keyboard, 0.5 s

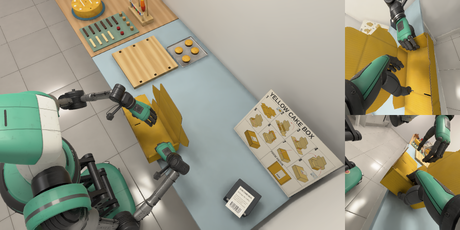R -62 1163 416, -11 98 16, -53 -19 82, 11, tips 16 38 123, 21 64 125, 4 63 125, -13 63 121, -28 62 109. L -144 1071 561, 7 98 18, -87 -3 49, 63, tips 15 -8 124, 21 -86 125, 4 -86 126, -13 -87 121, -28 -88 109. Base. Camera 1965, 0 88 48, 100 1 0

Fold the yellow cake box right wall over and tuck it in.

R> x11 L> d12 f105 s2 k8 q2 j5 x1
